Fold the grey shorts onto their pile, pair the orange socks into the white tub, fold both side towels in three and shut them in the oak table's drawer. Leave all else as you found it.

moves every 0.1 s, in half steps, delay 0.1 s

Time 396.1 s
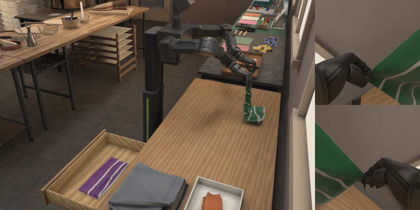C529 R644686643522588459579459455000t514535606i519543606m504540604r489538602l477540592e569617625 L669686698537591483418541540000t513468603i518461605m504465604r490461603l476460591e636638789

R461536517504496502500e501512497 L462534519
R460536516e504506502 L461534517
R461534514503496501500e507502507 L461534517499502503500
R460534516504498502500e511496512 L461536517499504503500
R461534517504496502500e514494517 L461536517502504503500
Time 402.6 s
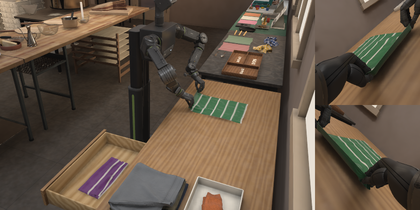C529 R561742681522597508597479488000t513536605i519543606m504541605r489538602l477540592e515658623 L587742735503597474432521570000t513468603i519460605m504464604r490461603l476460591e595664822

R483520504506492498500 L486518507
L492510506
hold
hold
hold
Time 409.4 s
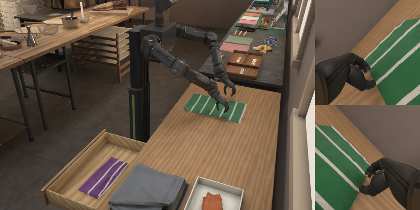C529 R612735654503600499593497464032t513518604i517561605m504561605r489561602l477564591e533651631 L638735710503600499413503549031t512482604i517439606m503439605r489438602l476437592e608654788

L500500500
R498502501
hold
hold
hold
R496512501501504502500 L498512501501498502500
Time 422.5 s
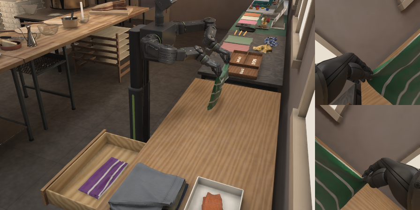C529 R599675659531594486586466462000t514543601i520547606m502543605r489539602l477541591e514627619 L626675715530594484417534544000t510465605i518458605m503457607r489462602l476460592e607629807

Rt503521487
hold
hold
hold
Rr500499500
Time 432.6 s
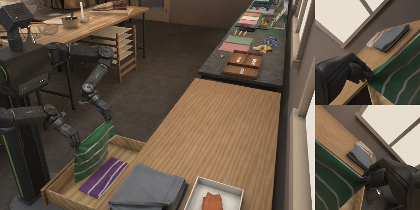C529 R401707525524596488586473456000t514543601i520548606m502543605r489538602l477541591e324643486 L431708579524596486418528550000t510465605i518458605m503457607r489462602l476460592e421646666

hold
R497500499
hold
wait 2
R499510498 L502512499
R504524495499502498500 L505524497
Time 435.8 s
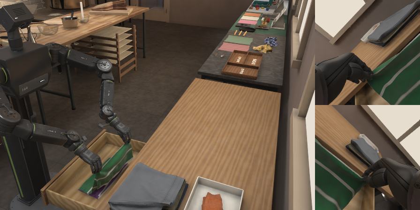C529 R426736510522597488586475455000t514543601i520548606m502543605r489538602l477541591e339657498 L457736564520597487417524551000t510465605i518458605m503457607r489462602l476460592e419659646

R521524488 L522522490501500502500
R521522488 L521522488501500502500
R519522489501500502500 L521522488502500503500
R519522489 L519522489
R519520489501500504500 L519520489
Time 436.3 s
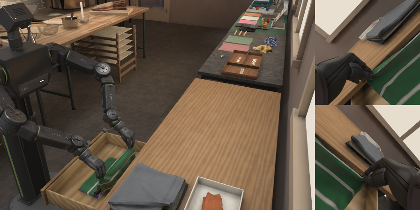C529 R431741507520597490586478455000t514543601i520548606m502543605r489538602l477541591e343660502 L462742561518598488417521551000t510465605i518458605m503457607r489462602l476460592e418662640

R514514493 L513514494
hold
hold
hold
hold
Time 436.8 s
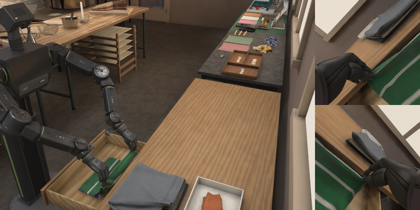C529 R434745505518598490587480455000t514543601i520548606m502543605r489538602l477541591e346662506 L465745560517598489417521551000t510465605i518458605m503457607r489462602l476460592e416664636

hold
hold
hold
hold
hold
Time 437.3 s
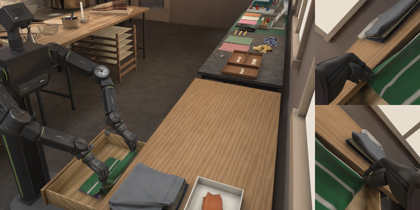C529 R434745505518598490587479455000t514543601i520548606m502543605r489538602l477541591e346662506 L465745560517598489417521551000t510465605i518458605m503457607r489462602l476460592e416664636

hold
hold
hold
hold
hold
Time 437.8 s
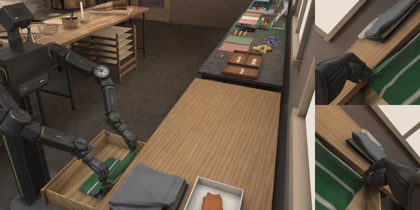C529 R434745505518598490587479455000t514543601i520548606m502543605r489538602l477541591e346662506 L465745560517598489417521551000t510465605i518458605m503457607r489462602l476460592e416664636

hold
hold
R487502506 L487502506501500502500
R477506513e495500496 L479506512
R471508518 L471508515
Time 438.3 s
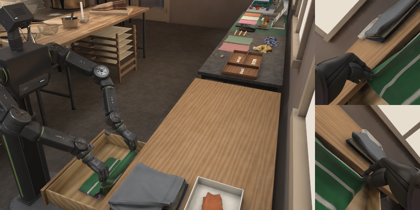C529 R434745506518598490587479455000t514543601i520548606m502543605r489538602l477541591e345662506 L464745560517598489417521551000t510465605i518458605m503457607r489462602l476460592e416664636

R469508519 L470506516503500501500
R468508517501500502500 L470506516e502500511
R470508516 L470506516e502500511
R470508516 L470508516e501502512
R470508516 L471508518501500502500
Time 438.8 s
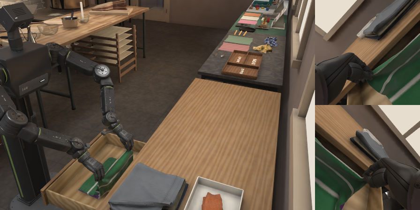C529 R428747509518598491587480455000t514543601i520548606m502543605r489538602l477541591e342663503 L458747563517598490416519551000t510465605i518458605m503457607r489462602l476460592e417664640

R471510518503500501500 L471508518
R471510518 L470508516
R471510515501500502500 L471508515
R471508515 L471510515501500502500
R471508515 L471508515
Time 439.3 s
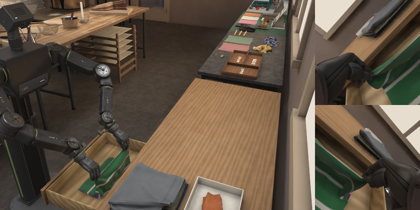C529 R422749513517598492587481455000t514543601i520548606m502543605r489538602l477541591e339664501 L452749567516598491416518551000t510465605i518458605m503457607r489462602l476460592e417666644

R473508516501500502500e495502496 L473508516501500502500
R471508515e495502496 L470508516
R471510515e495502496 L473510516
R471512515501500502500 L471512515501500502500
R473516514 L473516514e497506502
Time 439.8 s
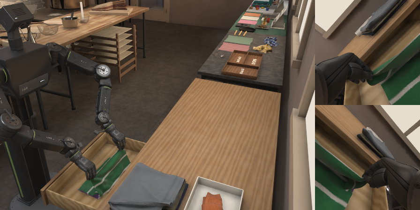C529 R416751516516598492587482454000t514543601i520548606m502543605r489538602l477541591e337665500 L446751570515598491416517551000t510465605i518458605m503457607r489462602l476460592e416667647

R476518514502500503500 L476516514502500503500
R476520514 L476518514
R476518514 L475518513
R475518513499500503500 L473520514501500502500
R475518513499500503500 L473518514
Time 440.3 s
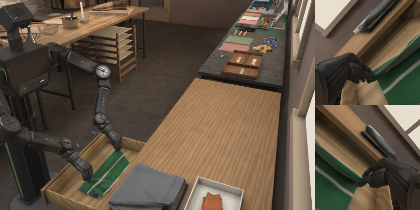C529 R411755519515599493587484454000t514543601i520548606m502543605r489538602l477541591e335668500 L441755573513599492416515552000t510465605i518458606m503457607r489462602l476460592e415669649

R475518513502500503500 L476516514501500502500
R482512510 L484512511
L492506506501500502500
hold
hold
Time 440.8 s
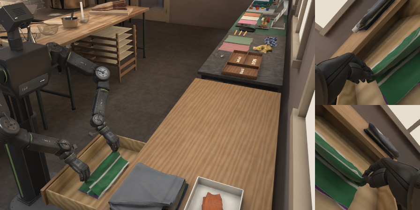C529 R406759521513599494588486454000t514544601i520548606m502543605r489538602l477541591e333670500 L437759575512599493416514552000t510465605i518458606m503457607r489462602l476460592e414671650

hold
hold
R492506503 L492506503
R487514506498500501500 L486514507500498500500
R483520507 L481520508
R483522507 L481522511
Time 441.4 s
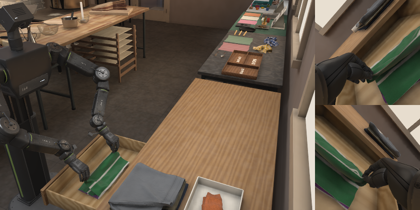C529 R406760521513599494588486454000t514544601i520548606m502543605r489538602l477541591e333670500 L436760575512599493415514552000t510465605i518458606m503457607r489462602l476460592e414672650

R481522508501498502500 L481522511501500502500
R482522510 L482522510e494510495
R481520508499498503500 L481522508499498503500e494510495
R483522507 L481522508e494512495
R487520506499498503500 L483522507501498502500
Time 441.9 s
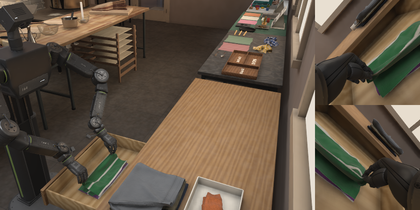C529 R402765523512599494588487455000t514544601i520548606m502543605r489538602l477541591e332674502 L432765577511599494415513551000t510465605i518458606m503457607r489462602l476460592e412675650

R489522505502498503500e507508510 L486520507502500503500
R492522506 L489520505502500503500
R491522504502500503500 L490522507502498503500
R491520504501500504500 L490522507502498503500
R491520504501500504500 L490520507502498503500
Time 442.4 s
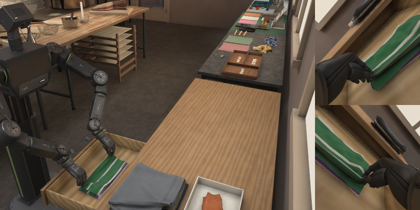C529 R400770524510599495589489456000t514544601i520548606m502543605r489538602l477541591e332676503 L429770579509599495414510550000t510465605i518458606m503457607r489462602l476460592e410678649

R493520505501498504500 L489520505502498503500
R493520505502498503500 L489520505502500503500
R495514503
R496506501501500502500 L497506502
hold
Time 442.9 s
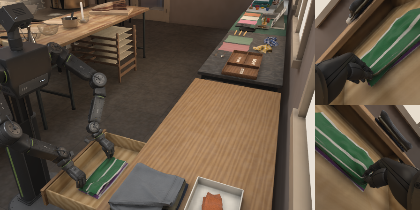C529 R398775525507600496590492456000t514544601i520548606m502543605r489538602l477541591e332678505 L428774580506600496414507550000t510465605i518458606m503457607r489462602l476460592e409680648

hold
R498498501
Lt507464481
Rt502510494i497487494m501498498r500506501l498505501 Lt505475489i498512495m501506496r500495501l499495501
Rt500490501i498502498m501509500r499517502l498514502 Lt503499497i500494500m500492498r499487501l498486501
Rt499476504i499513500m501513500r499522501l499519501 Lt503515499i500484500m500485498r499477501l500480500
Rt499472504i499513499m501517501r500513499 Lt505518500i501483500m501488499r500485500
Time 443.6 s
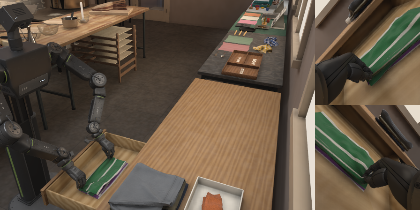C529 R398775525506600496590493456000t513543600i518549606m502545604r489545603l475546592e332678505 L427775580506600497414507550000t509464605i517457606m503453607r489457603l475455593e408680648

Rt499478502m501512500r501506498l501507499 Lt503520500i500484499m501489500r501493499
Rt500491500i500503499m501506500r501504499l501505499 Lt500509500i500493500m500495500r501496499l501494499
Rt500499500m500501500 Li500498500
Lt499499500
Lt500499500
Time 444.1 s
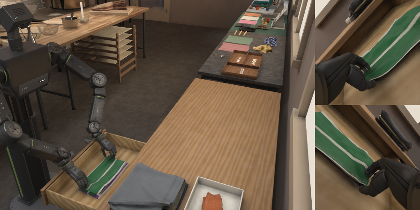C529 R398775525506600496590493456033t512516604i518561605m504562605r489561602l476562592e332678505 L427775580506600497414507550032t513483604i518438606m503439605r489439602l476437592e408680648

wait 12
R489496505501500502500 L487496506501498502500
R480492509504500502500 L479492512501498504500
R480482509 L479482512
R486472507e498478482 L487472506
R492464503 L495464503
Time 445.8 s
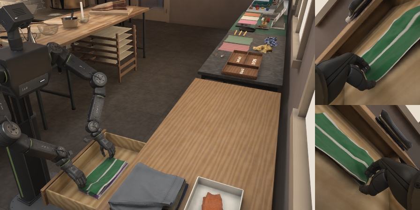C529 R396774526505600498590494456031t512518604i518561605m503562605r489562602l477563592e331677504 L425774581504600497413505549031t513482604i518439606m503439605r489438602l477436592e409680650

R497462502 L498462501e517474508
R502460499 L502458499
R509456496501500502500 L508456497
R513454494 L513454494501500502500
R514452495 L514454493
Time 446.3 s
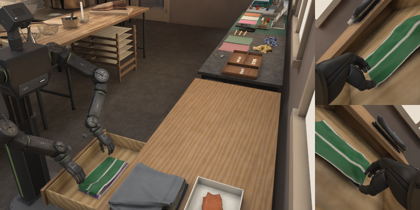C529 R396765526505600498590494456031t512518604i518561605m503562605r489562602l477563592e331672500 L425765581504600497413505549031t513482604i518439606m503439605r489438602l477436592e412675652

R513454494 L515454494
R514452493e511466488 L515452494
R515454494499500503500 L513452494e517466500
R514454493 L514454495501500502500
R515454494 L515454494
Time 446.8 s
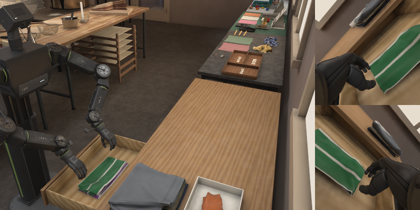C529 R399755524504600498590495456031t512518604i518561605m503562605r489562602l477563592e332665496 L428755580504600497413504549031t513482604i518439606m503439605r489438602l477436592e416668654

R513454494 L514456495
R508468497 L508468494
hold
R500494500
hold
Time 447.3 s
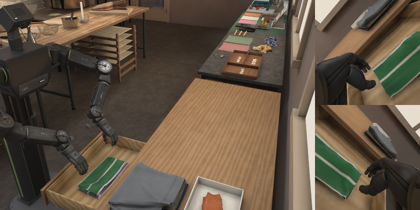C529 R402748523503600498590496456031t512518604i518561605m503562605r489562602l477563592e332660494 L431748578503600498413504549031t513482604i518439606m503439605r489438602l477436592e418663654

hold
R509512503501500502500t500497500i500503500m500503500r500503500l500504500 L499490513499502498500
R521526502501498502500t500493500i500507500m500506500r500506500l500506500 L500480522
R529534504501498502500t500494500l500506500 L502472530499502496500
R532536505501498502500 L502470530499502496500
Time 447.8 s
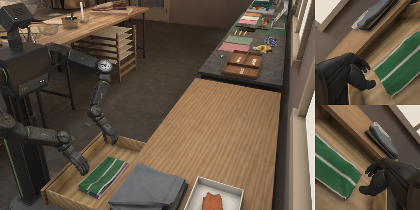C529 R404749523503600499590497456037t512515604i518564605m503564605r489564602l476567592e334661496 L431746580503600497413504550031t513482604i518439606m503439605r489438602l477436592e418662656

R532536505 L500472532499502496500
R532536505501500502500e532520536 L500472532498502497500
R531536503501500502500e532520536 L502472530497502495500
R533534502501498502500e531520537 L502470530
R531536503e527524540 L502472530498500497500
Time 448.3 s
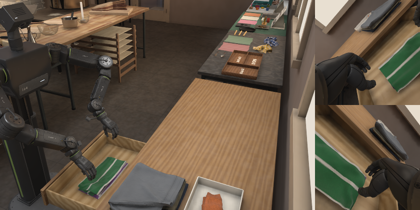C529 R411758524501600500590499457044t512511604i518568605m503567605r489567602l476570592e340665503 L432740586507600496414508551031t513482604i518439606m503439605r489438602l477436592e418658665

R531534503 L502470530498502497500
R521534502500500500500 L501470533498504494500
R513534501500500500500 L499466537498504494500
R507534500 L499464537497504495500
R504534499 L499464537497504495500e490472546
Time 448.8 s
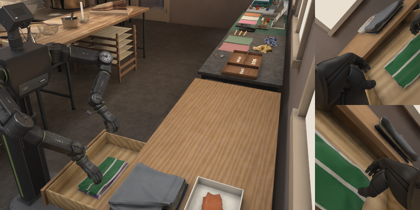C529 R417766524500600500591500458044t512511604i518568605m503567605r489568602l476570592e345671510 L433734593510599494416512552031t513482604i518439606m503439605r489438602l477436592e417654674

R503536501 L498468533497504495500
R500536500 L496474529
R497538499 L495476525498502497500
R497536499 L496478522497500495500
R497524499 L496484515
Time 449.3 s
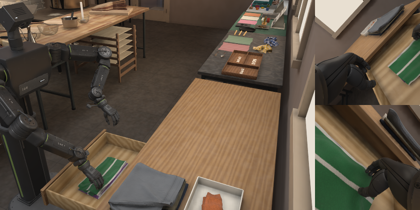C529 R418774524500600500591500458044t512511604i518568605m503567605r489568602l476570592e346677517 L433727601513599492417515554031t513482604i518439606m503439605r489438602l477436592e414650683

hold
hold
hold
Rr500501500
hold
hold
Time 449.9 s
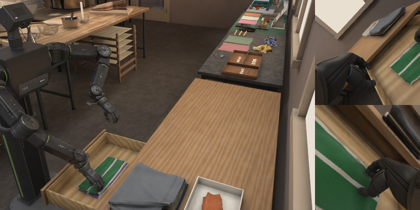C529 R418777524500600500591500458044t512511604i518568605m503567605r489568602l476570592e346680520 L433725602515598490417517554031t513482604i518439606m503439605r489438602l477436592e413649685

hold
R497500499
hold
Rr500499500
hold
hold
hold
R497502499
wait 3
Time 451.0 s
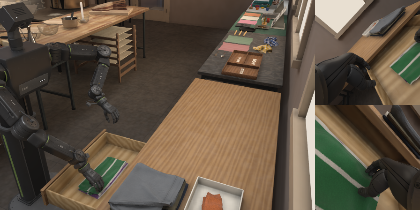C529 R418778524500600500591500458044t512511604i518568605m503567605r489568602l476570592e346680520 L433725602515598490417517554031t513482604i518439606m503439605r489438602l477436592e413649685

R497500499
hold
Rr500500499
R496500501
hold
hold
R497500499r500500501
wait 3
R497486499
R497470499
R496452501
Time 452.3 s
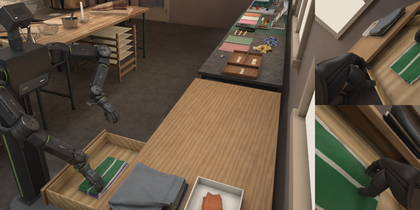C529 R418778524500600500591500458044t512511604i518568605m503568605r489568602l476570592e345680520 L433725602515598490417517554031t513482604i518439606m503439605r489438602l477436592e413649685

R494440502
R492434503
R489430502e495452455
R480430502499500498500e489452452
R468432503498500497500e479456449 L499500498
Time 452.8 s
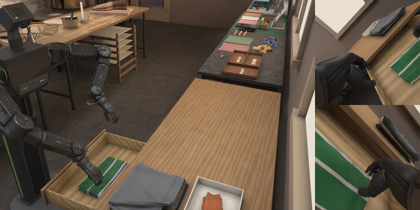C529 R417766525500600500591500458044t512511604i518568605m503568605r489568602l476570592e344672510 L433725602515598490417517554031t513482604i518439606m503439605r489438602l477436592e413649685

R460434501497500495500e469462448
R455434502498500494500e467464452
R454434500498500494500
R457436501498500494500
R471456500
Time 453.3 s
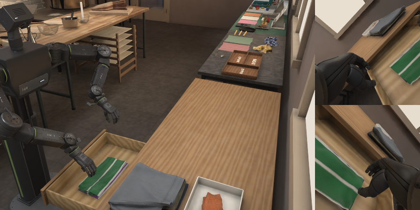C529 R409751525504600498591495458044t512511604i518568605m503568605r489568602l476570592e337663499 L433725602515598490417517554031t513482604i518439606m503439605r489438602l477436592e413649685

R486478500499500498500
R496494501
hold
hold
R472480526494500487500t500502500i500497500m500498500r500498500l500498500 L496472512498500497500
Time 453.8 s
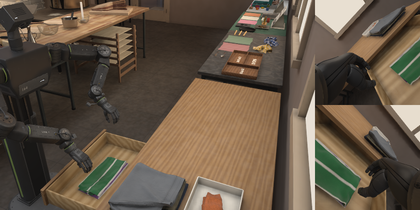C529 R406745525506600497590494458044t512511604i518568605m503568605r489568602l476570592e334660496 L433725602515598490417517554031t513482604i518439606m503439605r489438602l477436592e413649685

R447462551487500475500t500506500m500499500e474514491 L497446524497500492500
R429446570485500464500t500502500m500498500e470522492 L498426536496500491500
R427442574484500463500t500506500i500497501m500498500 L497424538495500489500
R437452568487500467500t500499500i500500501m500499500e465548505 L500434532494500492500
R449460560491498472500t500498500e425588515 L500446524495500493500
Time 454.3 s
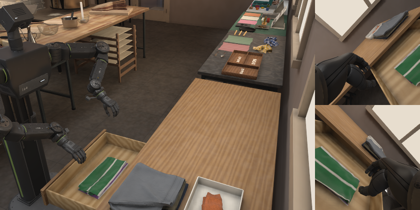C529 R397738535523597489588475459038t512515604i518565605m503565605r489566602l476568592e329663494 L433715607519597488418523553031t513482604i518439606m503439605r489438602l477436592e409645694

R456466549491498477500i500501500e381624531 L500454522497500495500
R452474543487500475500e361636549 L499456520497500495500
R446484545484502470500e368622566 L497454517495500493500
R441494552483502465500e388600574 L497456517495500493500
R440498561483502465500e407578576 L499456516495500493500
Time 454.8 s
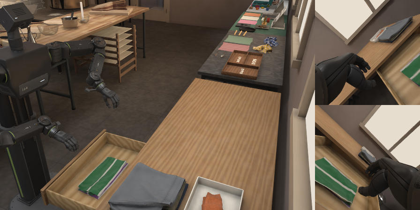C529 R387730546541589481581455463039t512513604i518565606m503565605r489566602l476568592e308686502 L433704612524596485420528552031t513482604i518439606m503439605r489438602l477436592e403641702

R442500564484500463500e418564576 L499458516497500495500
R443502566484500463500e424554577 L499458516498500494500
R443502566484500463500e428546579 L497458514498500494500
R442502567483500465500e431538579 L497456514495500493500
R440500565483500465500e433530580 L497456514495500493500
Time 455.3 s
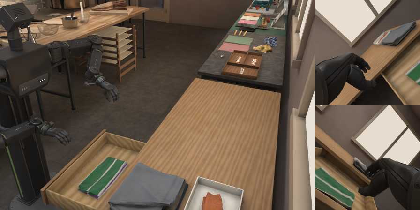C529 R376730560562573471566431469040t512513604i518565606m503565605r489566602l476568592e290701518 L434695615528594483421533552031t513482604i518439606m503439605r489438602l477436592e397639708

R442502567483500465500e438524579 L499456516495500493500
R453500555487500470500e453516566 L499464513
R469500533e472508541
hold
hold
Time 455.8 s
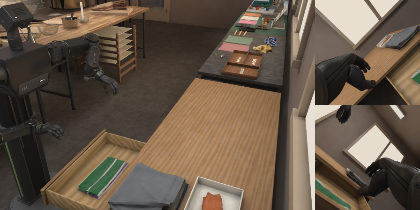C529 R366729572577553464548415478040t512513604i518565606m503565605r489566602l476568592e278705533 L434687618531593480422537551031t513482604i518439606m503439605r489438602l477436592e392637712

hold
R499500498 L499498498
hold
R497500499
R497506499e500508500 L497506499e500506500
R497518499e500520500 L497518499e500518500
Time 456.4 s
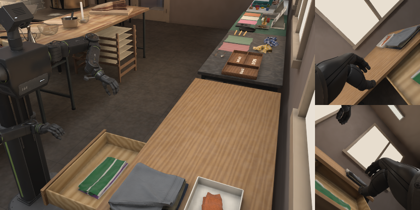C529 R366729572577553464548415478040t512513604i518565606m503565605r489566602l476568592e278706534 L434686618531593480422537551031t513482604i518439606m503439605r489438602l477436592e391637712

R499534498e500534500 L497534499e500536500
R499548498e500544500 L497546499e500546500
R499560498e501550502 L497560499e503552498
R497558499e501552502 L499558498e503552498
R497556499e501552502 L499556498e502552499
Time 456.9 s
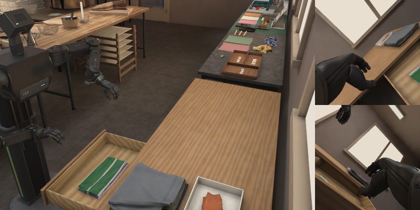C529 R366737572577553464548415478040t512513604i518565606m503565605r489566602l476568592e278713534 L434694618531593480422537551031t513482604i518439606m503439605r489438602l477436592e392644712

R497550499e500550500 L497548499e500550500
R497550499e500550500 L497548499e500550500
R497548499e500550500 L497548499e500550500
R497550499e500550500 L497548499e500550500
R499548498e500550500 L497548499e500550500
